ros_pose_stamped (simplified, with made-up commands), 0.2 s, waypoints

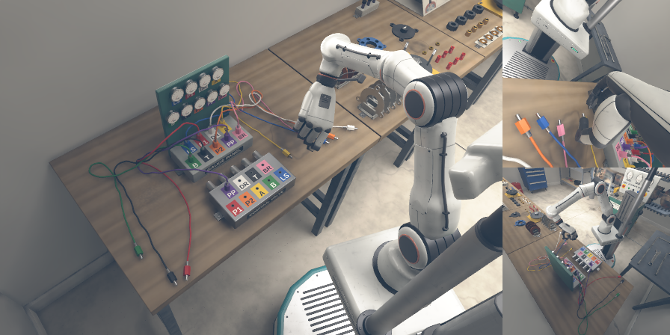R 531 109 73, 9 23 -97, -93 38 0, 20, tips 24 37 155, 24 96 156, 9 62 105, -14 57 93, -31 56 85. Base. Camera -175 574 1059, 54 -21 -82, -30 -95 5
pose: {position: {x: 0.5308, y: 0.1093, z: 0.0733}, orientation: {x: -0.554, y: 0.823, z: 0.071, w: 0.104}}
gripper: {position: 0.0199}
thumb: {thumb_x: 0.0238, thumb_y: 0.0375, thumb_z: 0.1547}
index: {index_x: 0.0241, index_y: 0.0958, index_z: 0.1562}
middle: {middle_x: 0.0090, middle_y: 0.0616, middle_z: 0.1053}
ring: {ring_x: -0.0143, ring_y: 0.0570, ring_z: 0.0935}
little: {little_x: -0.0306, little_y: 0.0558, little_z: 0.0847}
base: {forward: 0.0000, left: 0.0000, turn_left: 0.000}

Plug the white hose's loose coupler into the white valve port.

pose: {position: {x: 0.5550, y: 0.0458, z: 0.0676}, orientation: {x: -0.555, y: 0.832, z: 0.002, w: 0.002}}
gripper: {position: 0.0197}
thumb: {thumb_x: 0.0238, thumb_y: 0.0376, thumb_z: 0.1547}
index: {index_x: 0.0234, index_y: 0.0962, index_z: 0.1564}
middle: {middle_x: 0.0083, middle_y: 0.0617, middle_z: 0.1054}
ring: {ring_x: -0.0144, ring_y: 0.0570, ring_z: 0.0934}
little: {little_x: -0.0301, little_y: 0.0560, little_z: 0.0843}
base: {forward: -0.0001, left: 0.0000, turn_left: 0.000}
